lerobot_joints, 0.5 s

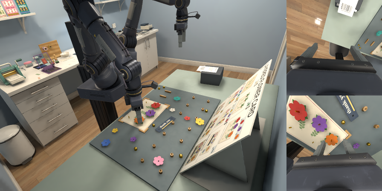R joints 12 21 -17 113 -18 39 -45, 369 -383 57, 1 0 -100, 51 -86 0, 60. L joints -22 24 -9 89 -17 73 19, 468 162 228, 0 0 -100, 0 -100 0, 110. Torso joints 503. Base. Camera 653 -888 522, -37 76 -53, 92 36 -13
{"right_j1.pos": 12.3, "right_j2.pos": 20.6, "right_j3.pos": -17.3, "right_j4.pos": 113.0, "right_j5.pos": -18.2, "right_j6.pos": 38.8, "right_j7.pos": -45.3, "right_grip.pos": 54, "left_j1.pos": -22.1, "left_j2.pos": 23.5, "left_j3.pos": -9.2, "left_j4.pos": 89.1, "left_j5.pos": -16.6, "left_j6.pos": 73.2, "left_j7.pos": 19.1, "left_grip.pos": 100, "t1.pos": 502.8, "forward.pos": 0.0, "left.pos": 0.0, "turn_left.pos": 0.0}

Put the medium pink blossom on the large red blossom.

{"right_j1.pos": 15.5, "right_j2.pos": 27.2, "right_j3.pos": -19.5, "right_j4.pos": 95.2, "right_j5.pos": -10.6, "right_j6.pos": 48.6, "right_j7.pos": -36.4, "right_grip.pos": 54, "left_j1.pos": -22.1, "left_j2.pos": 23.5, "left_j3.pos": -9.2, "left_j4.pos": 89.1, "left_j5.pos": -16.6, "left_j6.pos": 73.2, "left_j7.pos": 19.1, "left_grip.pos": 100, "t1.pos": 502.8, "forward.pos": -0.1, "left.pos": 0.0, "turn_left.pos": 0.0}
